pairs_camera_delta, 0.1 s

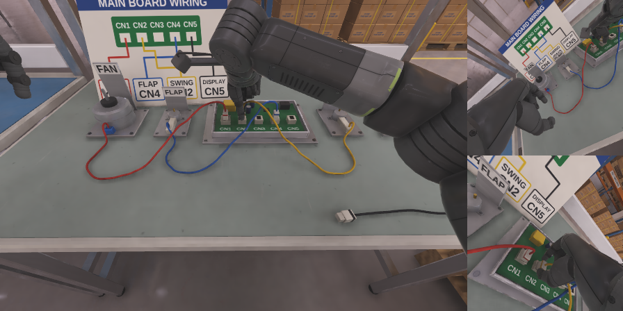R 20 -116 479, 14 67 73, 0 -74 68, 8, tips 15 31 124, 15 64 126, 6 45 63, -10 43 56, -22 41 51. L -273 -68 215, 0 69 72, 0 72 -69, 19, tips 15 -23 124, 15 -71 125, 6 -43 74, -10 -41 66, -22 -39 60. Base. Head 0 25. Camera 322, 0 -69 -72

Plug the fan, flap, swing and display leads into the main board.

R: position x=+0 y=-15 z=-17 rotation rx=-0.6 ry=-2.1 rz=+2.0 grip=+11 thumb thumb_x=+0 thumb_y=-8 thumb_z=+0 index index_x=-1 index_y=+7 index_z=+0 middle middle_x=+0 middle_y=-1 middle_z=+4 ring ring_x=+0 ring_y=-1 ring_z=+4 little little_x=+1 little_y=-2 little_z=+5 | L: position x=+0 y=+0 z=+0 grip=-1 thumb thumb_x=+0 thumb_y=+0 thumb_z=+0 index index_x=+0 index_y=+0 index_z=+0 middle middle_x=+0 middle_y=+0 middle_z=+0 ring ring_x=+0 ring_y=+0 ring_z=+0 little little_x=+0 little_y=+0 little_z=+0 | base forward=+0 left=+0 turn_left=+0.0 | head pan=+0.0 tilt=-0.1
